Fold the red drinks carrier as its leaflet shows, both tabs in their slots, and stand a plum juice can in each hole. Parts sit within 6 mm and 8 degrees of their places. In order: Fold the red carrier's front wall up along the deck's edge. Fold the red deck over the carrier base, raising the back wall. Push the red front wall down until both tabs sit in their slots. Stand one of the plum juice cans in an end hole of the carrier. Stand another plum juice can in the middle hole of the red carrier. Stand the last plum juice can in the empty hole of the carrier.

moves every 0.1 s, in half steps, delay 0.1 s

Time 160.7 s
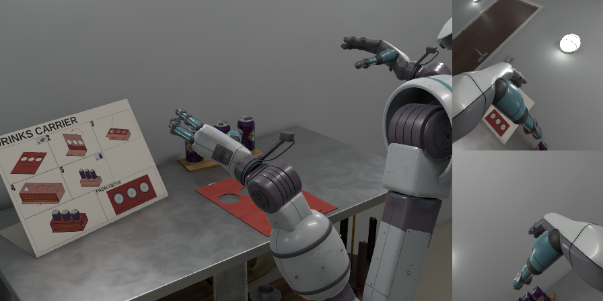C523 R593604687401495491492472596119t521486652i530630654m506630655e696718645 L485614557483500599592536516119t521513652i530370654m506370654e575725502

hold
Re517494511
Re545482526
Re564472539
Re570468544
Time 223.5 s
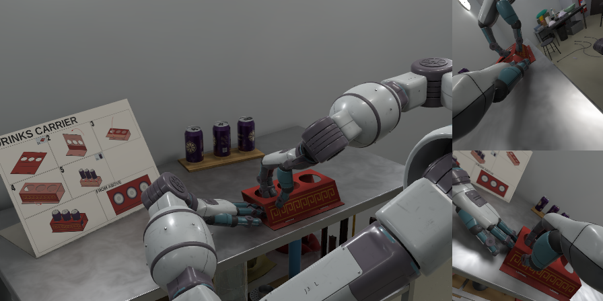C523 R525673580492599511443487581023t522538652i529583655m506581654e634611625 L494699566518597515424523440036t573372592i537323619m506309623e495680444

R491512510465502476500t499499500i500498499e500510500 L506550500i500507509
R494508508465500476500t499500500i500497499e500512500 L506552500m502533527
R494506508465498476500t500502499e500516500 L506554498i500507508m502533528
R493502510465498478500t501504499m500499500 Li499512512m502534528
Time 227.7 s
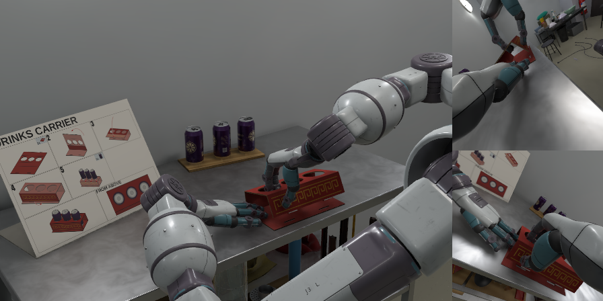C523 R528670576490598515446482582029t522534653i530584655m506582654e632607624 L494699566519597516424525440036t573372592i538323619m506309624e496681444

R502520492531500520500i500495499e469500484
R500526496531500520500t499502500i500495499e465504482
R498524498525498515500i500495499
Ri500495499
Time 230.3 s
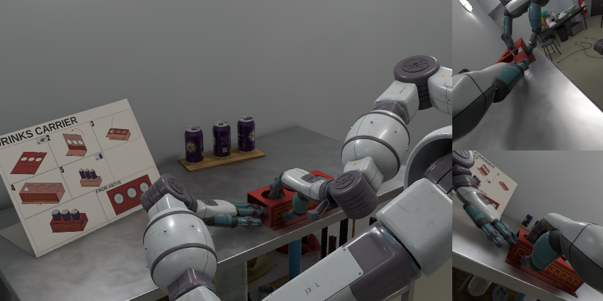C523 R529677574468583546454444569027t521534653i530582655m506582654e621609618 L494699566519597516424525440036t573372592i537323619m506309624e496681444

Ri500495499 Li500511511
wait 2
Rt501501500 L502534498m503535528
L500518498
L496502498
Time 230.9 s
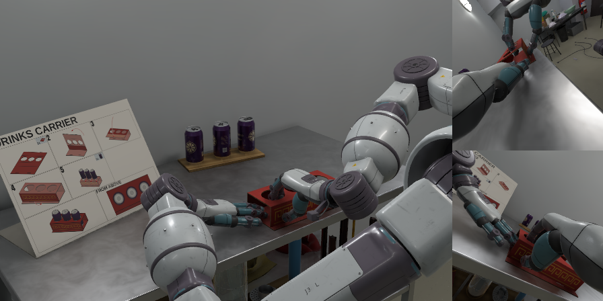C523 R529677574468583546454444569027t521534653i530582655m506582654e621609618 L494698566519597515424524440034t573372592i538324621m506310625e495681444

L494496498i499508508m503532526
Ri500496499 L492496496
L490498491i499505505m502528521
Rt500502499i499497499 L479504477i499500501m502524518
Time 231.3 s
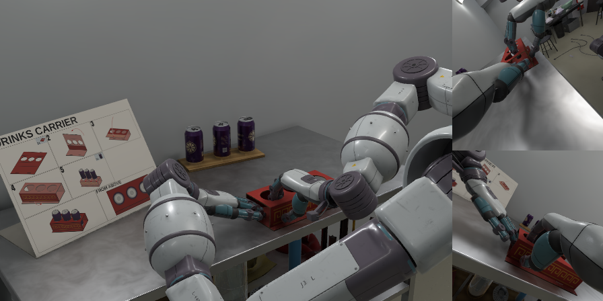C523 R529678574468583546454444569027t522534653i530580654m506582654e621609618 L493694566514599510422517439027t573372592i537332629m507318634e493677447

Ri499498499 L464506460i500493494m502521516
Rt499502499i500499500 L455508450i500492492m502520514
Ri500501500 L453508447i501493491m501518513
Rm499499500 L457498446i500496495m501516512
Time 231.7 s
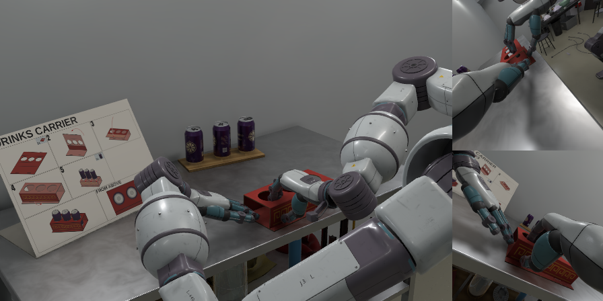C523 R528678574468583546454444569027t522534653i530579654m506583655e621609618 L487692559511599507422513439028t573372592i537326624m508321636e491674443

Rt499502500i500501500 L459486446m500510507
L461470442m500507506
Ri500501500 L463460440m499502502
Rt499501500m500499499 L467452440m499492494
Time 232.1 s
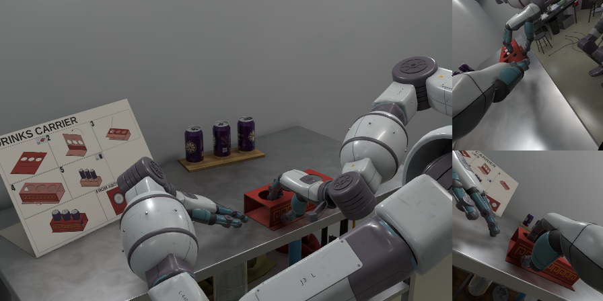C523 R528678574469583546454444569027t521535653i530581654m505582655e621609618 L479688548509599505421510439025t572372592i537323620m508331644e490668435

Ri500500501 L469448442m499483485
L467450440m499483484
Ri501500501 L469454444m499489489
L480470465m499495494
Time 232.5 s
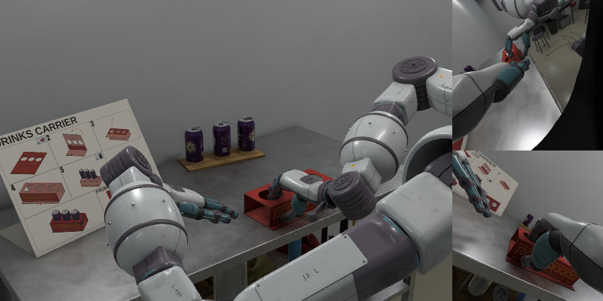C523 R528678574469583546454444569027t521535653i529582655m506582654e621609618 L472677536508600504421508439033t573372592i537323620m507314630e488659426

L493488486
hold
Rt500500501i500499499
R500502500 Lm500499500
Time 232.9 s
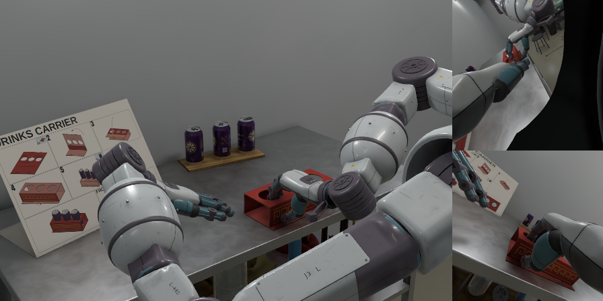C523 R528678575469583546454444569027t521535653i530583655m506582654e621609618 L471675533508600503421508439035t573372592i537323620m506311626e488655423

Rt500498500i500501499m500502500
R498500504t501494500i499506500m500506501
R496500506t501489500i499510500m501511501
R496496506t501491500m500509500
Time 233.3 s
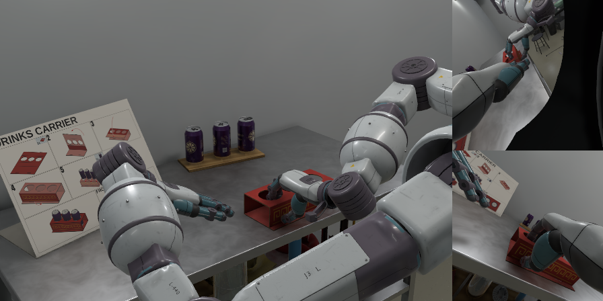C523 R528678575469583546454444569034t521531654i530586654m506586655e621609618 L470675533508600503421508439035t573372592i537323620m506310626e488655423

R498492502t500495500i500504500m500504500
R500484500
R502476498m500499500
R502468496502500502500t500501500e500478498
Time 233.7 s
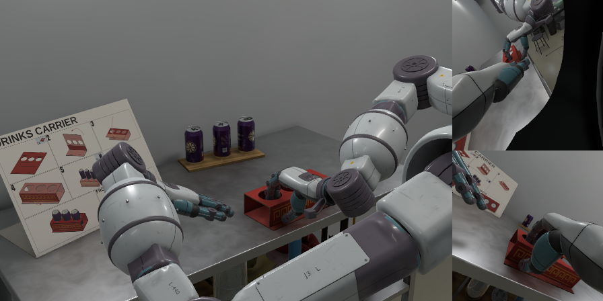C523 R528676575469583546454444569047t521524654i530592654m506592655e622609619 L470675533508600503421508439035t573372592i537323620m506310626e488655423

R504460494508500504500e494472494
R507446490515500511500e487466487
R509440486521500515500e483462487
R509444486521500515500e479456483
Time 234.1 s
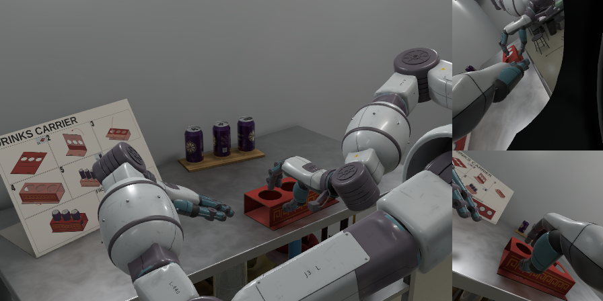C523 R529666574465578552457437565046t522525654i530591655m506592655e621603618 L470675533508600503421508439035t573372592i537323620m506310626e488655423

R507452488519500513500e471430470
R505458490515502511500e462392452
R504474494512502507500e468414456
Re485462479
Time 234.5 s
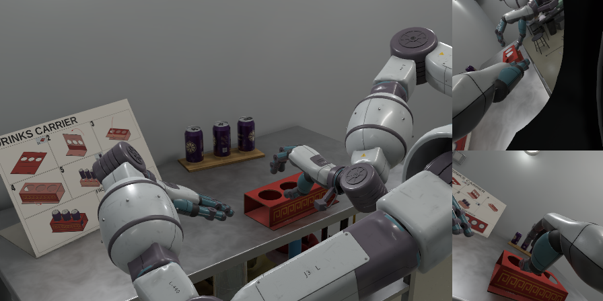C523 R530656572458567561463426556046t522525654i530591655m506592655e616589612 L471675533508600503421508439035t573372592i537323620m506310626e488655423

hold
hold
hold
hold
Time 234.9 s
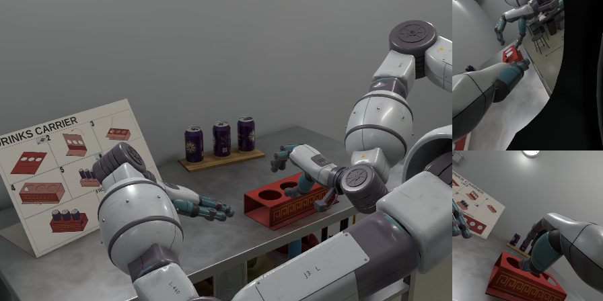C523 R530656573458567562463425556046t522525654i530591655m506592655e614584609 L471675533508600503421508439035t573372592i537323620m506310626e488655423

R500500498
R502498496e496490494
R502498494e494482492
Re494486492
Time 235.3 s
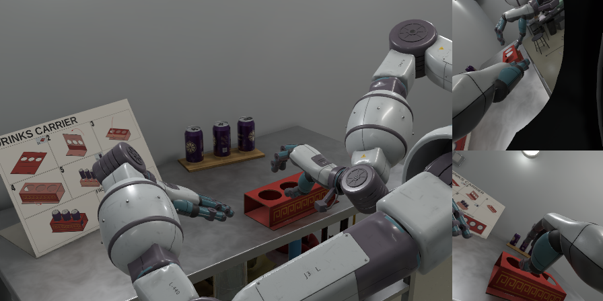C523 R530656572458567562463425556046t522525654i530591655m506592655e614584609 L471675533508600503421508439035t573372592i537323620m506310626e488655423

hold
R502500500
hold
R500500500
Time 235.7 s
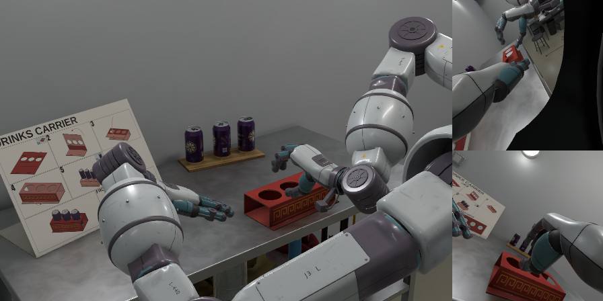C523 R531656572458567562463425556046t522525654i530591655m506592655e613582608 L470675533508600503421508439035t573372592i537323620m506310626e488655423

R499496510496500500500t500498500i500502500m500502500
R498486544488500503500t500494500i500505500m500505500e550488533
R496480584482498509500t500491500i500508500m500508500e589482555
R496484612475498511500t500489500i500510500m500510500e615494568
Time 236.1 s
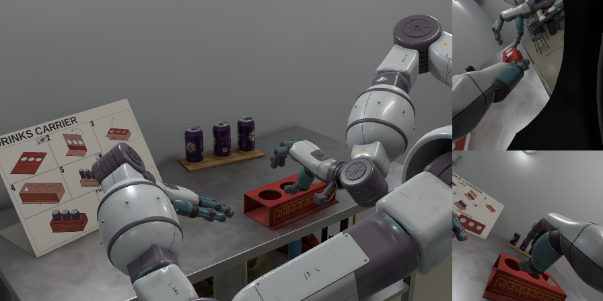C523 R530654577457569559464428559052t521522654i530595655m506595655e617582610 L470675532508600503421508439035t573372592i537323620m506310626e488655423

R496490622471498513500t500489500i500511500m500511500e627508571
R496494624469498512500e627514563
R496500624469498512500e623522554
R494498624471498515500e618522546
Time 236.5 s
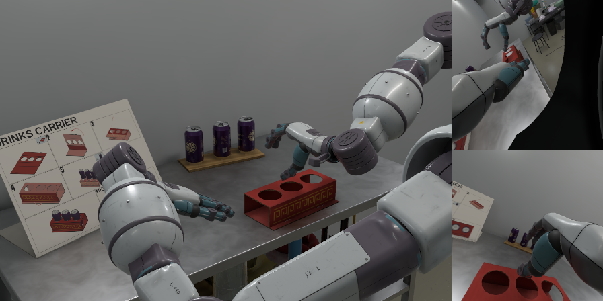C523 R528653603451576542470439573076t521510654i530606655m506607655e646583626 L470675533508600503421508439035t573372592i537323620m506310626e488655423

R496498624471498515500e610526538
R496498624471496515500e603524529
R495498626471498513500e595526525
R495498626471498513500e585532520
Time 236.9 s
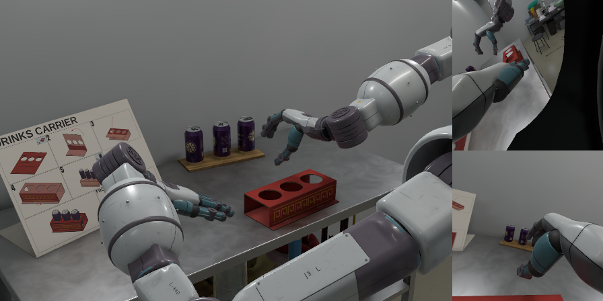C523 R527653624444578528473451583077t521509654i530607655m506607655e661586631 L471675533508600503421508439035t573372592i537323620m506310626e488656423

R495498626471498515500e573532516
R496502624469498514500e559530513
R493498626471498515500e544520508
R496502624471498515500e534522506
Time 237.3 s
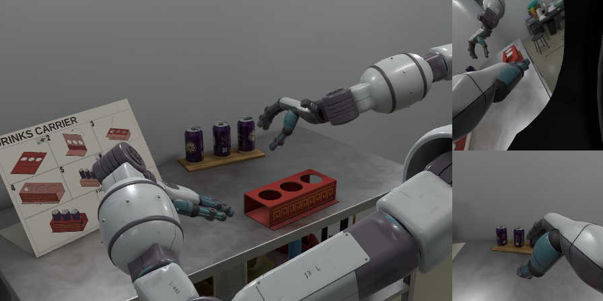C523 R525653648438577512476467591077t522509654i530607655m506607655e675591634 L471675533508600503421508439035t573372592i537323620m506310626e488655423

R496502624471498515500e522520505
R495500626471500513500e508512502 Le500492498
R496502622471500513500e494506500 Le502494498
R492498612475500513500e482494499 Le502492498
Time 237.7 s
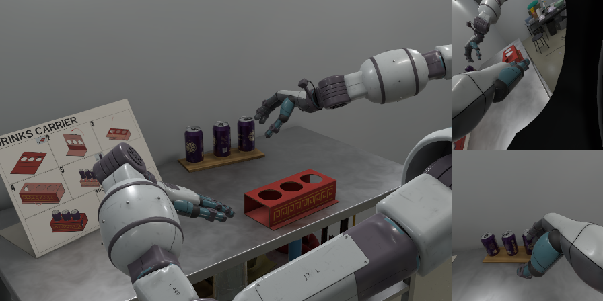C523 R524654672432573496477484596077t521509654i530607655m506607655e679595635 L471675533508600503421508439035t573372592i537323620m506310626e487656423

R497508598477500511500
R495502590480500509500
R496498582482500509500
R497496554
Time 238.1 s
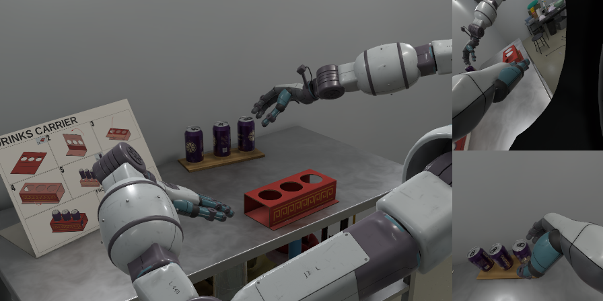C523 R523653692426565483477499597077t522509654i530607655m506607655e672592634 L470675533508600503421508439035t573372592i537323620m506310626e488655423

R499498524496502502500 L500500500
hold
hold
hold
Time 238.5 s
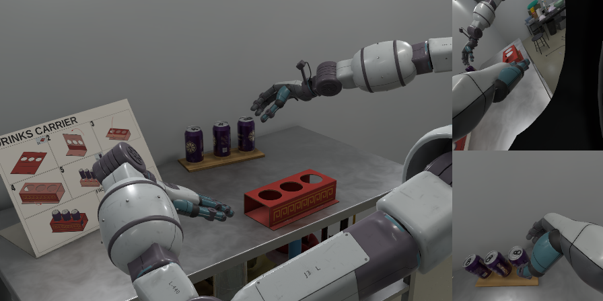C523 R522653695426564482477501597077t522509654i530607655m506607655e671592633 L470675533508600503421508439035t573372592i537323620m506310626e488655423

hold
hold
R500502502
hold
hold
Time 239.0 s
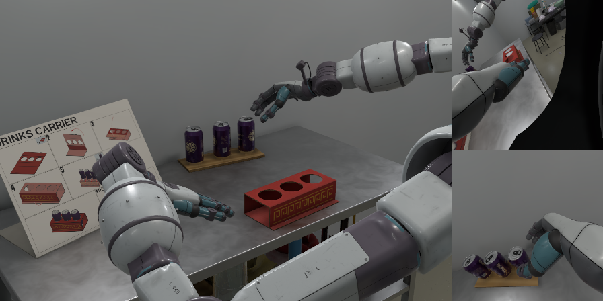C523 R522653696426564482477501597077t522509654i530607655m506607655e671592633 L470675533508600503421508439035t573372592i537323620m506310626e488655423

hold
R478516495
R460534492
R449546487
R454540492
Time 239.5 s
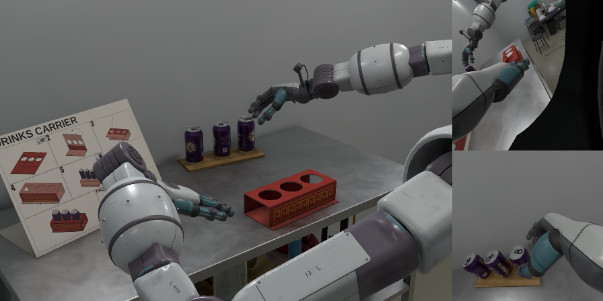C523 R519656695426564482477501597077t522509654i530607655m506607655e667595633 L471675533508600503421508439035t573372592i537323620m506310626e488655423

R464530492
R478518497
R488508497
hold
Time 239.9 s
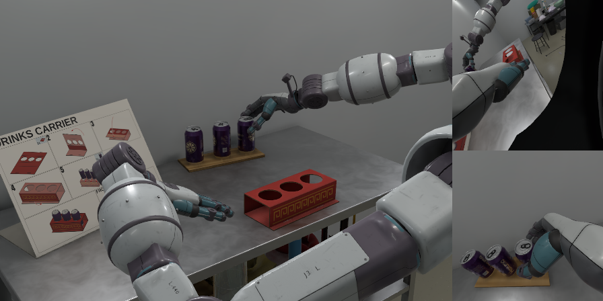C523 R511663693426565482477501597077t522509654i530607655m506607655e660600633 L470675533508600503421508439035t573372592i537323620m506310626e488655423

hold
hold
Rt500503500i500496500m500496500
Rt500506500i500493500m500493500
Rt500509500i500490500m500490500
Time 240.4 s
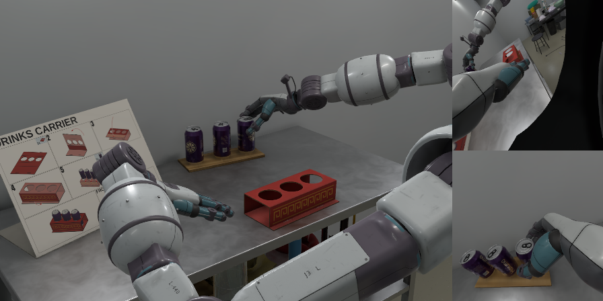C523 R511663693426564482477501597074t522510654i530605655m506605655e660600633 L470675533508600503421508439035t573372592i537323620m506310626e488655423

Rt500510500i500489500m500489500
Rt500510500i500489500m500489500
Rt500509500i500494500m500495500
Rt500498500i501500500m500499500
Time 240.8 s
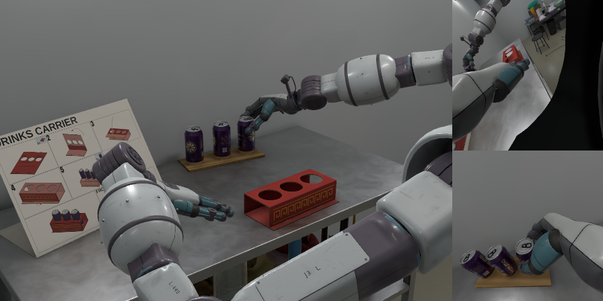C523 R511663693426564482477501597053t522520654i530593655m506594655e660600633 L470675533508600503421508439035t573372592i537323620m506310626e488655423

Rt501513497i500492498m500496498
Rt502527494i500482496m500490497
Rt503538490i499476494m500487496
R500500500
Rt503538490i499474494m501484496
R500488498
R500468498e502478498
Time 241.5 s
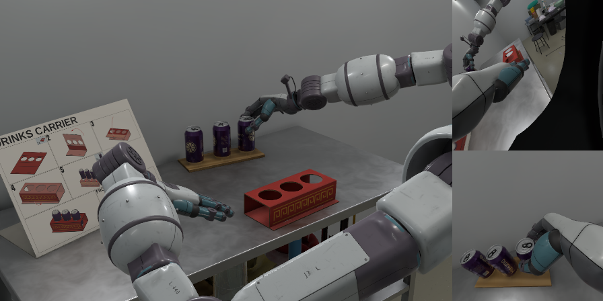C523 R511663693426564482477501597050t522522653i530591654m505593654e660600633 L470675533508600503421508439035t573372592i537323620m506310626e488655423

R503440484500498500500e512456497
R506420460500496500500e524444497
R510420432500492500500e540448498
R510430414500492500500e544454498
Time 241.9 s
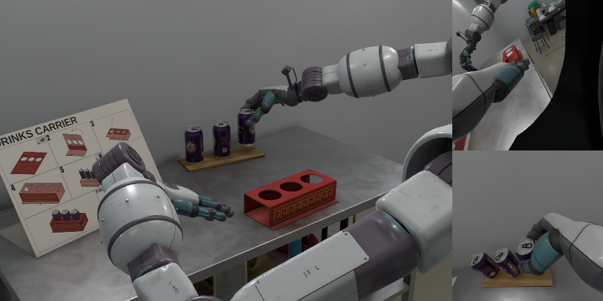C523 R511654690426564482476501597050t522521653i530591654m506592654e662594632 L470675533508600503421508439035t573372592i537323620m506310626e488655423

R511448404500490500500e544462498
R512470392500488500500e542476500
R512484388500488500500e540490502
R512492386498488500500e534494502
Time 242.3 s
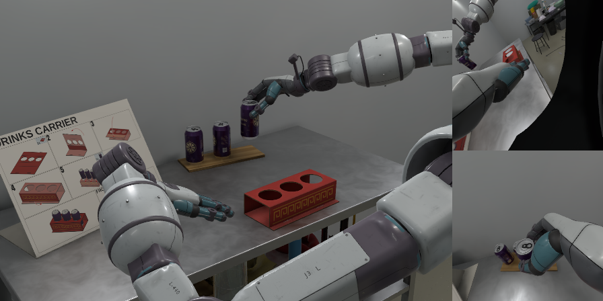C523 R513643671427564478471500596050t522521653i530591654m506592654e671587632 L470675533508600503421508439035t573372592i537323620m506310626e488655423

R512498388498488500500e530498502
R512498388498488500500e524498501
R512502386500488500500e520506503
R512498386500488500500e514502501
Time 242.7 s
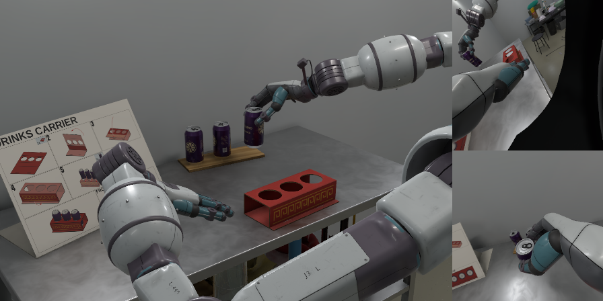C523 R516642649428564473464500593050t522521653i530590654m506592654e677587633 L470675533508600503421508439035t573372592i537323620m506310626e488655423

R512500386498488500500e514500501
R514504389498488498500e506502500
R510494388500486500500e502500500
R512500386500488500500e500506502
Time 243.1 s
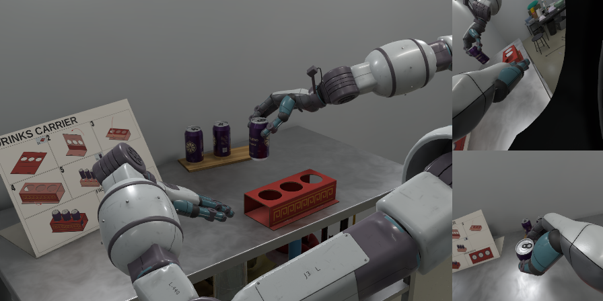C523 R518642626431564467458500591050t522521653i530590654m506592654e680588633 L470675533508600503421508439035t573372592i537323620m506310626e488655423

R512502390498488500500e496508502
R511506396498488500500e492508502
R509510408498490500500e488510501
R508514420500492500500e484512501
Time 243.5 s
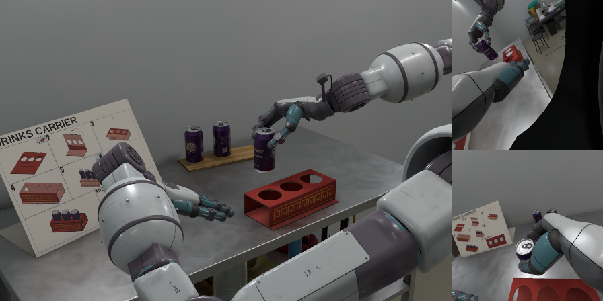C523 R521642604433564462451500587050t522521653i530590654m506592654e679589634 L470675533508600503421508439035t573372592i537323620m506310626e488655423

R508520430500492500500e482514501
R507522436500492500500e484516501
R507522448e488518503
R503514474e492512502
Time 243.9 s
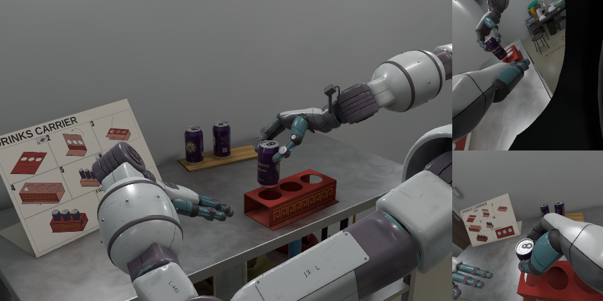C523 R522646589435564459446500584050t522521653i530590654m506592654e676592634 L470675533508600503421508439035t573372592i537323620m506310626e488655423

hold
hold
R502498500
hold
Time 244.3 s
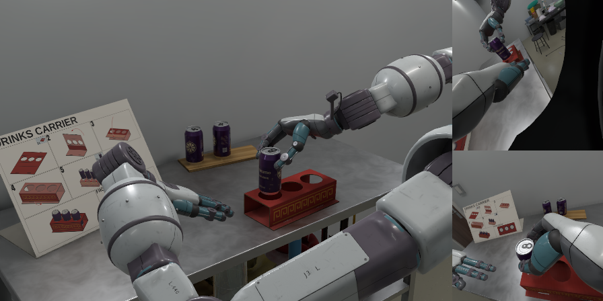C523 R523648586436564458446500584050t522521653i530590654m506592654e675594634 L470675533508600503421508439035t573372592i537323620m506310626e488655423

R500498500
R500502500
R498510500
R500518498
R500522500
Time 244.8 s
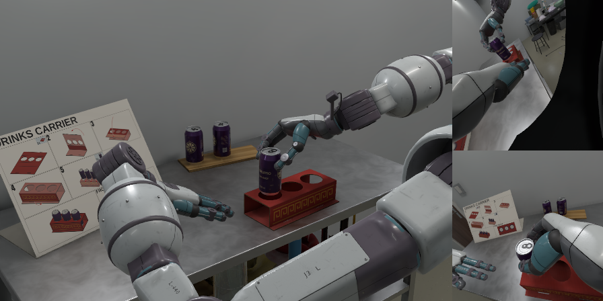C523 R523649586436564458445500584050t522521653i530590654m506592654e674595634 L470675533508600503421508439035t573372592i537323620m506310626e488655423

R500530500e500522504
R500542500e496532504
R500554498e494540504
R500558500e496550504
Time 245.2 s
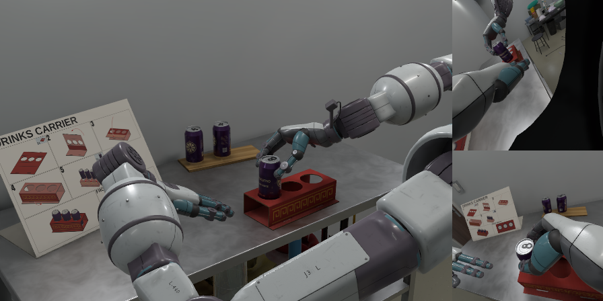C523 R523655585436564458445500584050t522521653i530590654m506592654e674600635 L470675533508600503421508439035t573372592i537323620m506310626e488655423

R500548500e500540504
R502534500e500528502
R502516500
hold
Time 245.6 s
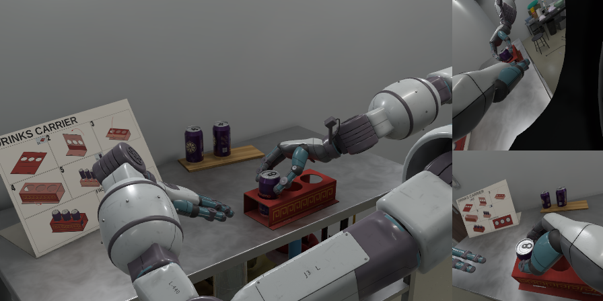C523 R523665586436564458445500584050t522521653i530590654m506592654e673608635 L470675533508600503421508439035t573372592i537323620m506310626e488655423

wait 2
Rt501530493i500482496m500490497
Rt500510499i500494499m500496499
R500502498t500499500i500501500m500501500
hold
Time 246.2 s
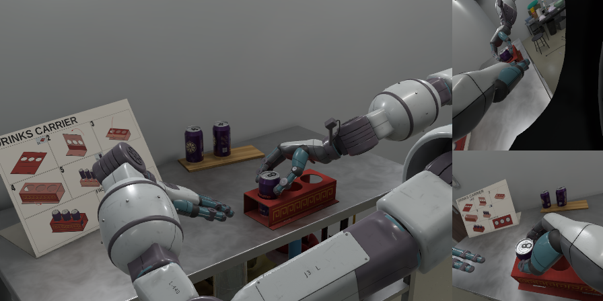C523 R523665586436564458445500584050t523521653i530591654m506592654e673608635 L470675533508600503421508439035t573372592i537323620m506310626e488655423

R500500500m500501500
R504496502t499500500i499500500
R517482511t500498500i500502500m500503500
R533466522t499495500i500507500m500507500e540466500
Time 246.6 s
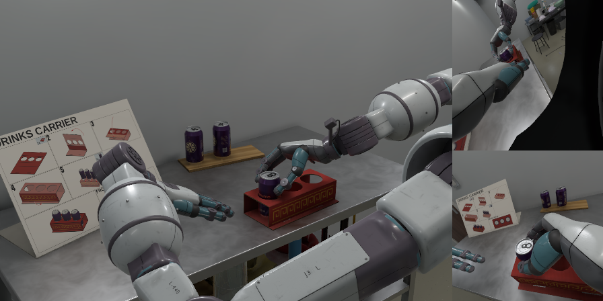C523 R523665586436564458445500584055t522518654i530593655m506594655e674607636 L470675533508600503421508439035t573372592i537323620m506310626e488655423

R538456534t499492500i500511500m500510500e556456501
R534454546500502500500t499491500i500512500m500510500e550454497
R510462569500504500500m500507500e536462496
R487470589500508500500m500504500e520466497
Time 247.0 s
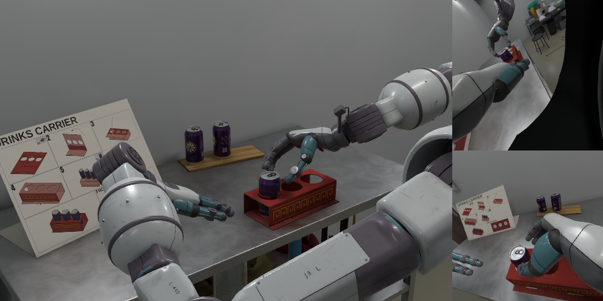C523 R529657592435564459446500584071t522511654i530603655m506603655e682601635 L471675533508600503421508439035t573372592i537323620m506310626e488655423

R473484605498510500500t500499500e498476496
R468492607500512498500e490482497
R466494608500512500500e482486497
R469498605500512500500t500501500
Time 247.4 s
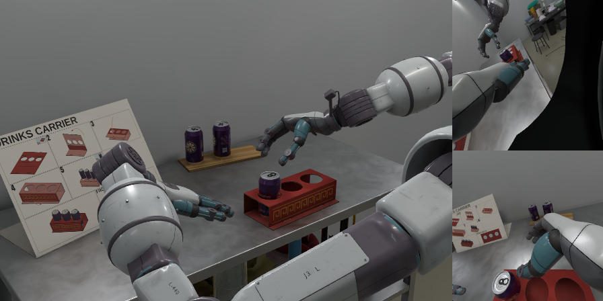C523 R525653611433564462451501587079t521508654i530607655m506607655e684595635 L470675533508600503421508439035t573372592i537323620m506310626e488655423

R468500607500512500500
R468506607502514500500e472500499 Le498502500
R466502606502514500500e468496498
R467500604502514500500e460492498
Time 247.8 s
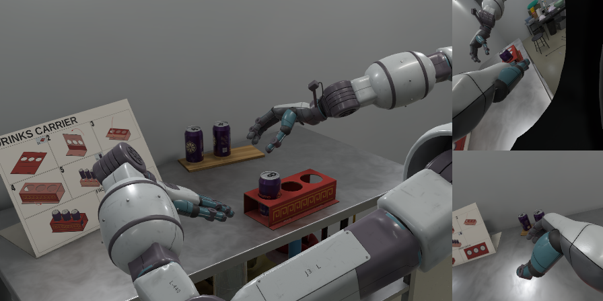C523 R519653633430564467458501591078t521509654i530607655m506607655e680594634 L471675533508600503421508439035t573372592i537323620m506310626e488654423

R466498606500512500500
R467498604500512500500
R468500607502514500500e454498494
R469502605502514500500e448498493
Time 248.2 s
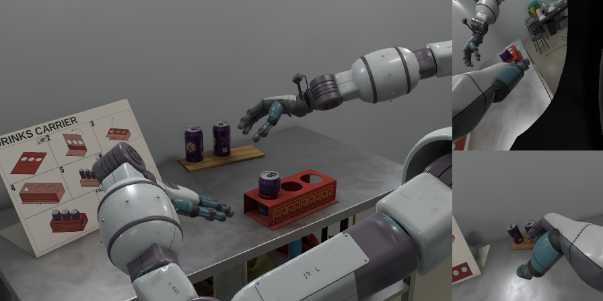C523 R512653654428564473465501594078t521509654i530607655m506607655e671592634 L470675533508600503421508439035t573372592i537323620m506310626e487655423

R469500599502512500500e446496491
R471506591500512500500e446504491
R472502585502512500500e446502489
R476504575502510500500e452508490
